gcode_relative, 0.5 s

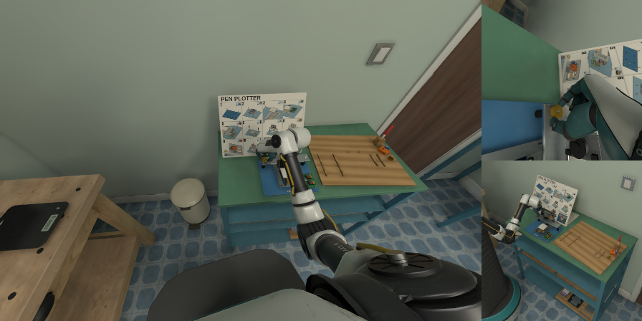R 540 -265 77, 20 -16 -97, 65 76 0, 13, tips 17 28 124, 15 67 126, 6 45 74, -10 41 66, -21 40 60. Base. Head -15 48. Camera 82 -24 655, 62 -17 -76, -26 -97 1

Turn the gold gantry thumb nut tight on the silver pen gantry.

G91 G1 X0.0 Y0.0 Z0.0 A0.0 B0.0 C0.0 S3.5
M100 (thumb) -16.4 9.8 0.2
M100 (index) 15.7 -9.8 -0.3
